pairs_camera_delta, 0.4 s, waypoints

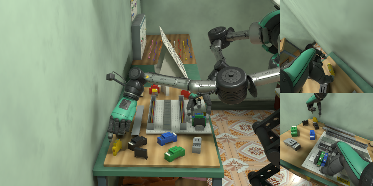R 242 95 1346, 0 100 -1, -100 0 9, 34, tips 15 13 124, 15 79 126, 7 45 63, -10 42 56, -22 42 51. L -87 146 1180, -15 88 44, 36 -37 86, 43, tips 15 -7 124, 15 -87 126, 6 -43 75, -10 -40 66, -22 -39 60. Base. Camera 664, -5 -93 -38

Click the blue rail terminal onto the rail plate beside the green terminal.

R: position x=-2 y=-29 z=+7 rotation rx=+1.0 ry=-8.2 rz=-3.3 grip=+9 thumb thumb_x=+0 thumb_y=-7 thumb_z=+0 index index_x=+0 index_y=+8 index_z=+0 middle middle_x=+0 middle_y=-2 middle_z=+5 ring ring_x=+0 ring_y=+0 ring_z=+3 little little_x=+1 little_y=-2 little_z=+3 | L: position x=+0 y=+0 z=+0 grip=+1 thumb thumb_x=+0 thumb_y=+0 thumb_z=+0 index index_x=+0 index_y=+1 index_z=+0 middle middle_x=+0 middle_y=+0 middle_z=+0 ring ring_x=+0 ring_y=+0 ring_z=+0 little little_x=+0 little_y=+0 little_z=+0 | base forward=+0 left=+0 turn_left=+0.0
